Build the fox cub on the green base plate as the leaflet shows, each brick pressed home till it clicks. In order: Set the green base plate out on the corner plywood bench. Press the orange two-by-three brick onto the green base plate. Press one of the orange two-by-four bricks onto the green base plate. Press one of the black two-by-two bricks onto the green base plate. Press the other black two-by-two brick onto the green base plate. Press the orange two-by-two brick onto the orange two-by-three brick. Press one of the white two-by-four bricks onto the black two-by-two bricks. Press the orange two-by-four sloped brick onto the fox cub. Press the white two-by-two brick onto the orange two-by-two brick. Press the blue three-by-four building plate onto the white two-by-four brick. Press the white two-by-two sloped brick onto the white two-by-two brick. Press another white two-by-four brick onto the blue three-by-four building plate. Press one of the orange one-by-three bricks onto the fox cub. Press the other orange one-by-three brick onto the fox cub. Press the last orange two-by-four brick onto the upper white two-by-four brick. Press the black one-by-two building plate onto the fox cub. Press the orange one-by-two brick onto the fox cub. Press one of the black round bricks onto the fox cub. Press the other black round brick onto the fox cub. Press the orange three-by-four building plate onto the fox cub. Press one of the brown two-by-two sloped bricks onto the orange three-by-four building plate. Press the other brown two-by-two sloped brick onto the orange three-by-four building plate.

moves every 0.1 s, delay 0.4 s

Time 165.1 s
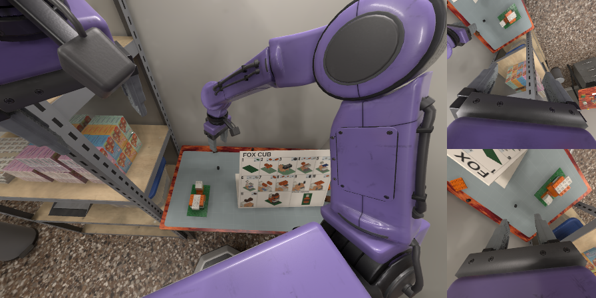C551 R495617349500600499436499423053e542514295 L458537291478596518432498427094e409510227

hold
hold
hold
R500499498
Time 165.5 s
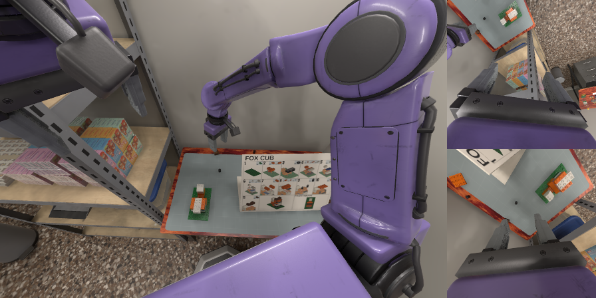C550 R495615351499600500436500423053e540514300 L458536291477595520432499427094e408510232

hold
hold
hold
hold
